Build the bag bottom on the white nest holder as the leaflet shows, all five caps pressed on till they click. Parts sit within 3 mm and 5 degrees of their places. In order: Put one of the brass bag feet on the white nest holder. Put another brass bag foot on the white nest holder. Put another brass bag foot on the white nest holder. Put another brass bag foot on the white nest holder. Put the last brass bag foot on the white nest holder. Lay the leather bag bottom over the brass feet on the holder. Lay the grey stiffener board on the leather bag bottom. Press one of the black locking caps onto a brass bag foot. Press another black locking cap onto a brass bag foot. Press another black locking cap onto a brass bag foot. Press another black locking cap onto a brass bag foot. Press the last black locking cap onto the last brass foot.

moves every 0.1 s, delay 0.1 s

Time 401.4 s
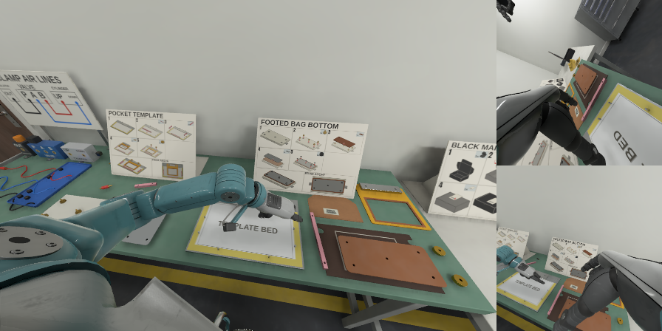C541 R594541270442581514515494599072t515488623i515605624m506544574e625556189 L524609324518594530403513520072t516512623i516394624m507456574e424588315 E528541

R499506491495500497500e499493491
R499503496e500496496
Re500498498
R500501500
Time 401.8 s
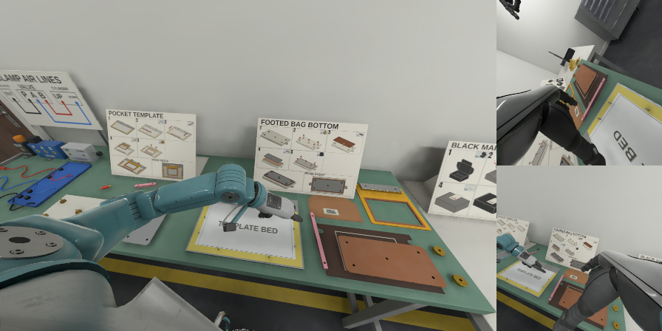C541 R594544266446584508515500599072t515488623i515605624m506544574e625553185 L524609324518593530403512520072t516512623i516394624m507456574e424588315 E528541

hold
hold
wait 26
R499499500500500501500
R496499501500500504500
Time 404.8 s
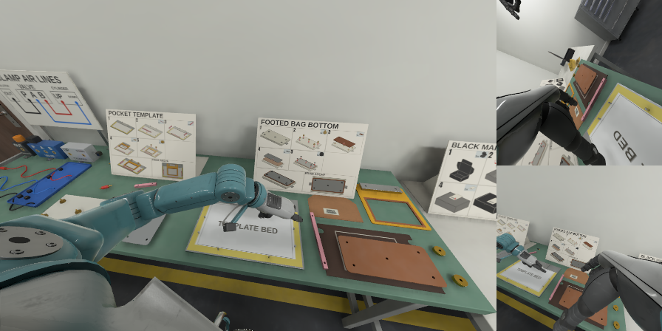C541 R593544266445583508515500599072t515488623i515605624m506544574e625553185 L524609324518594530403512520072t516512623i516394624m507456574e424588315 E528541

R492497503499501509500
R487495504499502515500e499504500
R483492505498503521500e499505499
R479489506496504527500e499508500
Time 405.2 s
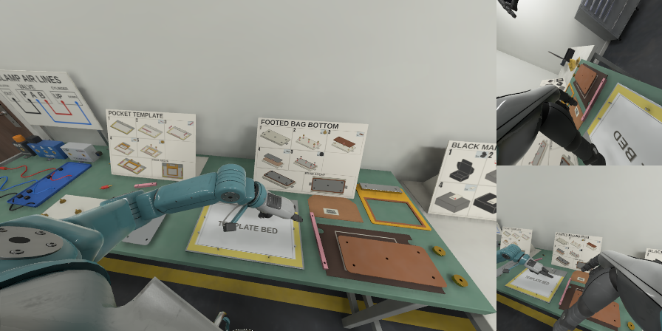C541 R588542267430571508517505598072t515488623i515605624m506544574e624555185 L524609324518594530403512520072t516512623i516394624m507456574e424588315 E528541

R478485507494505533500e498511501
R478480507492506539500e496513500
R481475507489506544500e496513499
R487471508486506549500e495516499
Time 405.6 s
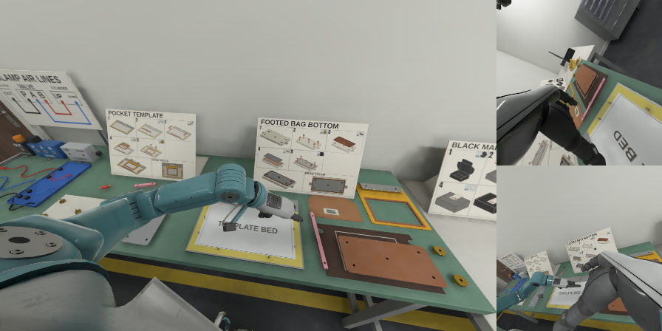C541 R577532270403524509516527595072t515488623i515605624m506544574e623559185 L524609324518593531403512520072t516512623i516394624m507456574e424588315 E528541

R495469510482505555500e494518499
R505469511478503559500e493518498
R516471513474502563500
R528476515471500566500
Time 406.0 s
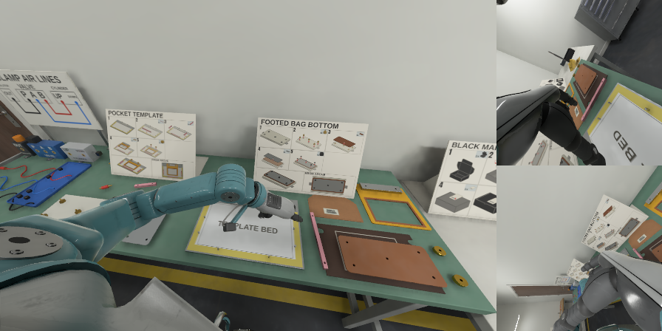C541 R578517274411457517490554584072t515488623i515605624m506544574e621565184 L524609324518594530403512520072t516512623i516394624m507456574e424588315 E528541

R538486517469497569500
R546498520469494571500
R551513521469492573500
R552528520469491574500
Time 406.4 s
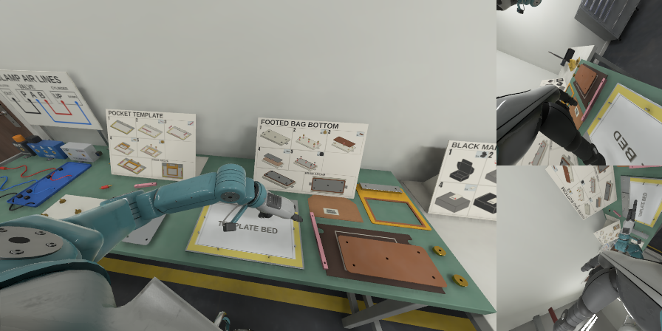C541 R598511283483413547430544556072t515488623i515605624m506544574e617572182 L524609324518594530403512520072t516512623i516394624m507456574e424588315 E528541

R550542519471490575500
R544554516473490575500
R536565513475491574500
R527572509477493572500
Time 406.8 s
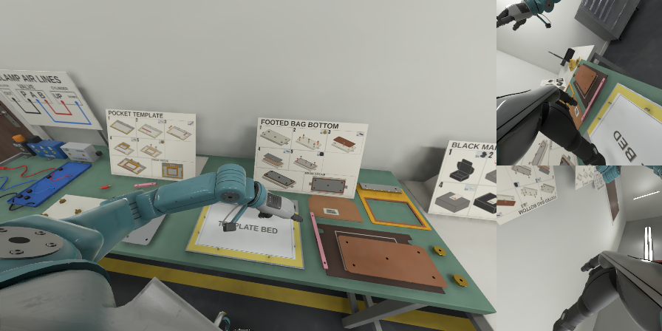C541 R621532292549463579413469539072t515488623i515605624m506544574e612579177 L524609324518594530403512520072t516512623i516394624m507456574e424588315 E528541

R517577505478495570500
R507577500479498566500e488506488
R498575495479500561500e491502488
R491569490480503556500e492501489
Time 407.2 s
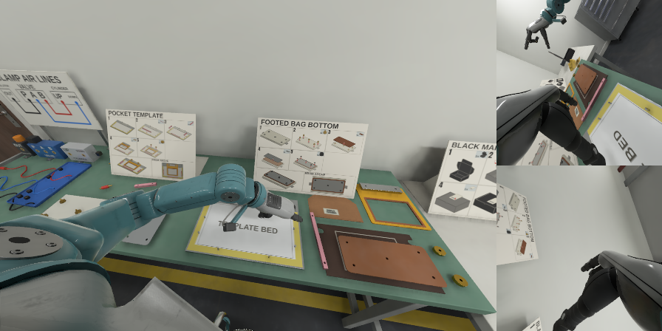C541 R626568294542540581471421554072t515488623i515605624m506544574e606583173 L524609324518594530403512520072t516512623i516394624m507456574e424588315 E528541

R485563487481504551500e493500491
R483555486482505544500e495499492
R482546486483505536500
R483536487485504527500
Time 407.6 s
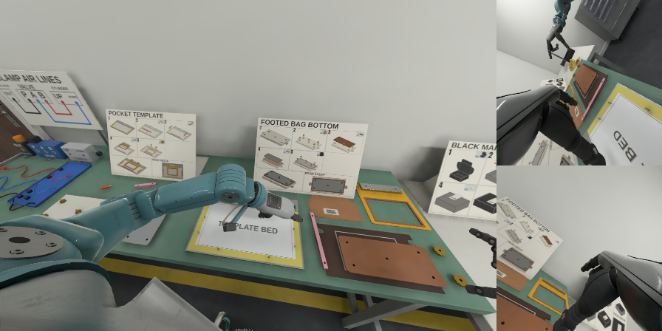C541 R618598287499579561532443575072t515488623i515605624m506544574e602584168 L524609324518594530403512520072t516512623i516394624m507456574e424588315 E528541

R486526489488503520500
R490518491492502514500
R494510495495501508500
hold
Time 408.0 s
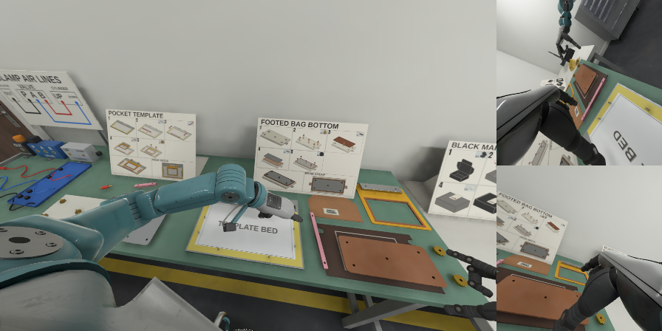C541 R612606283482584551545461580072t515488623i515605624m506544574e601583167 L524609324518594530403512520072t516512623i516394624m507456574e424588315 E528541

R500500500
hold
hold
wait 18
R502499502499499500500t500504501i500490502 L504497499497493498500t500496501i500509502
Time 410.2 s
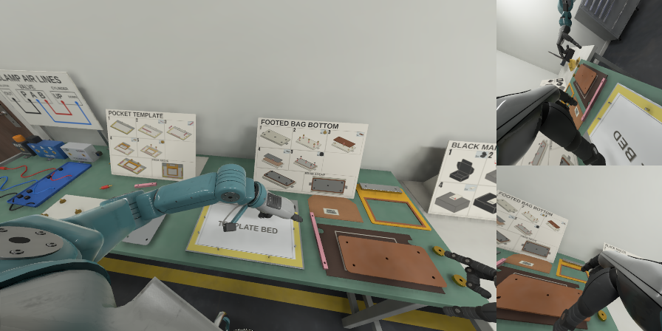C541 R612606282482585550545462581072t515488623i515605624m506544574e602583167 L524609324518594530403512520072t516512623i516394624m507456574e424588315 E528541

R505498504497498500500t500510502i500485502 L508494498494486497500t500491501i500515502
R508500506496497500500t500511501i500484501 L513494497493483497500t500488501i500516501
R510502507497497501500t500513500i500488500e518484509 L516496496493483496500t500487500i500512500
R512503508497497501500t500510500i500489500 L517499495492483496500t499488500i499511500
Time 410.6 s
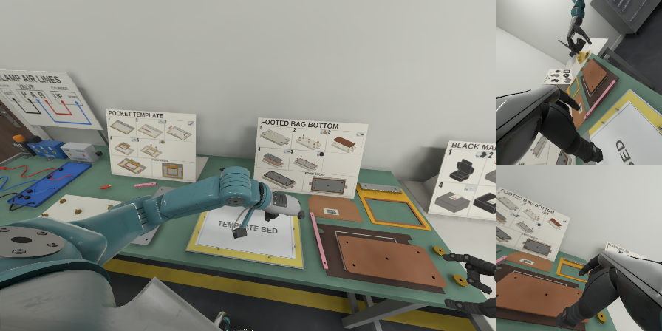C541 R614606284480586546543465583053t515498625i515589626m506544574e606580169 L528607323516595526401517500053t516502624i516410626m507456574e429591314 E528541

R513504509496497500500t500511500i500488500 L518500494492483496500t499488500i499512500
R514505510496497500500t500512500i500490500 L519501494493483497500t500487500i500511500
R515507510496496500500t500511500i500495500 L520502494493483497500t500489500i500505500
R517508510496496500500t500509500i500497500 L521504494493483496500t500499500i500502500
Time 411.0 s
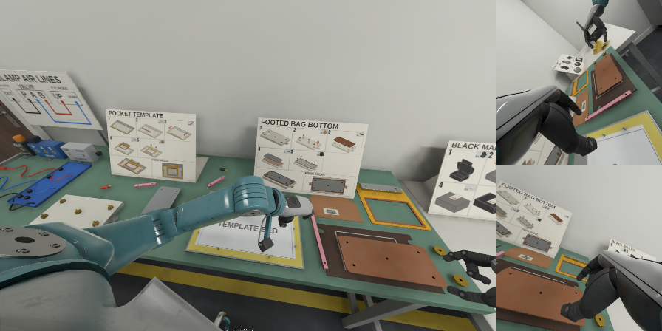C541 R620608288477589540539470587033t515512625i515576626m506544574e613574175 L536607321516597519406521473032t515487624i515424626m507456574e439598309 E528541

R518508511495496500500t500505500i500491499m500500499 L521505494493483496500t500497500i500507499m500500499
R517508511495496500500t500499500i500499500m501500500 L521505493493483497500i500502500m500500501
R517509511495496500500t500500499i500499500m500500501 L521506493493483497500t500496500e526506488
R517510510495496500500t500501500i500503500m500500501 L521507493493483496500t500497500i500502500m499500500e523502492
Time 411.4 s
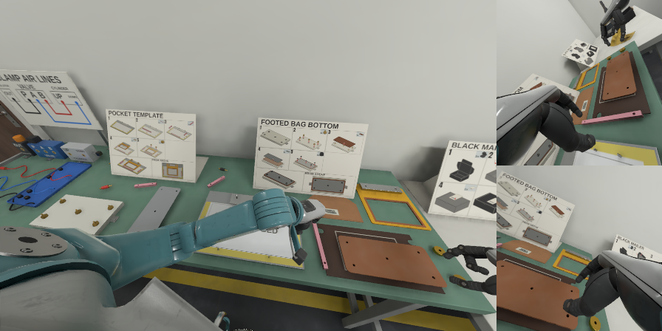C541 R627612292475591532533477591026t515517625i515572625m507543574e617573183 L545609318517598512417521448026t515483624i515428625m507456574e452603302 E528541

R517510510495495500500i500502500 L521507494493483496500i500499500m499500500e523502490
R516509509495495500500t500502500 L521508494493483496500t500499500
R514509508495496500500 L521509494493483496500
R513509506495496500500 L520510493493483496500
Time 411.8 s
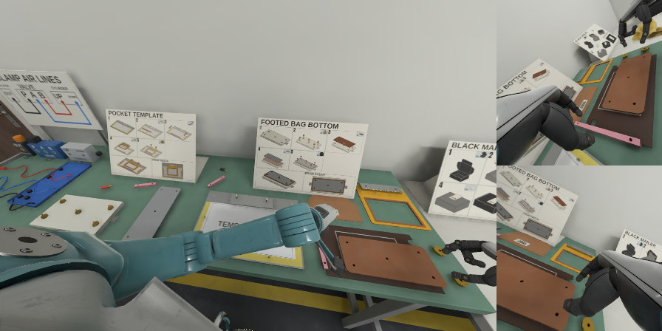C541 R634616296472593523527484595025t515519624i515574625m506543575e618576193 L554613315520598506434518427025t515481624i515426625m506456574e462605297 E528541

R512508506495496500500 L519510493493483497500e522500487
R511508505496496500500 L519511494493483497500e520496494
R510508505496496500500 L519511495493483496500e519494497
R509508503495497500500 L517512494493483496500e518494496
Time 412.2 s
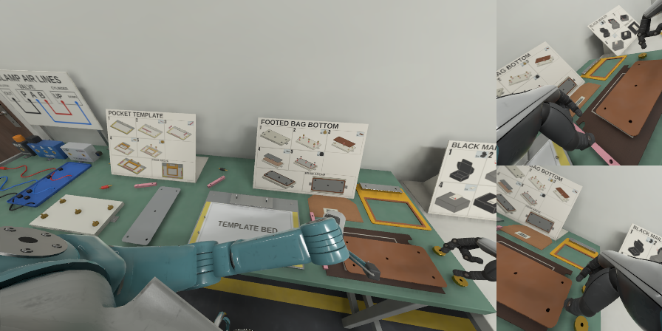C541 R639620298471594515520491598025t515519624i515574625m506543575e618578204 L563618312525597501458511410025t515481625i515426625m506456574e474604291 E528541

R507508502495497500500 L516513495493484496500e517494496
R505508502496497500500 L513513496493483496500e515494497
R503506502497497500500 L509513497493484497500e512495498
R501503501 L504508499496490498500e507497499
